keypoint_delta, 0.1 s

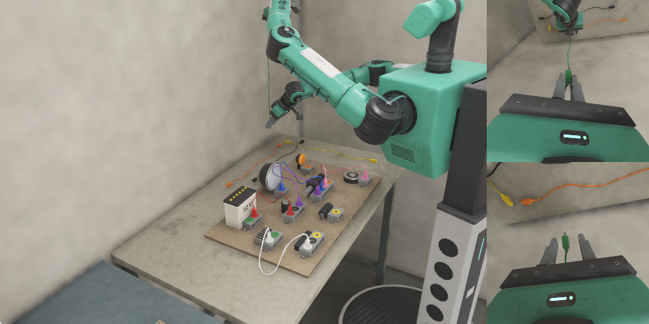R 84 726 1777, -49 81 33, -56 0 -83, 42. L 104 337 1762, -16 97 20, -78 0 -62, 11. Base. Camera 1740, -3 46 89, 100 6 0

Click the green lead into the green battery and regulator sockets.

R502499515477500473506500498 L500500500508500507491500493 B500500500
